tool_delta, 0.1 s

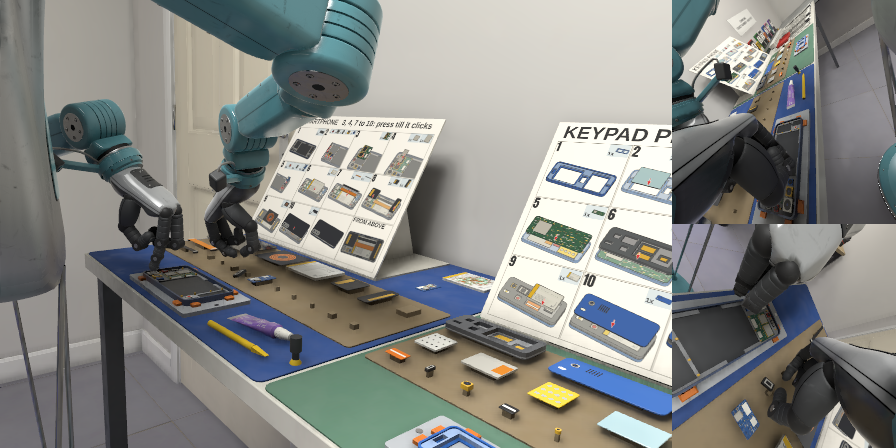R -142 222 833, 34 94 7, -74 22 63, 6, tips 18 32 106, 18 62 108, 6 44 74. L -258 211 752, 1 100 0, -96 1 27, 0, tips 21 -44 80, 17 -48 124, 6 -44 75. Base. Camera 252, 1 19 98, 100 -4 0

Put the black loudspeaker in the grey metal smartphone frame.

R501501503502501499500t500500500i500500500m500500500 L500500500t501500501i500500500m500500500 B500500500
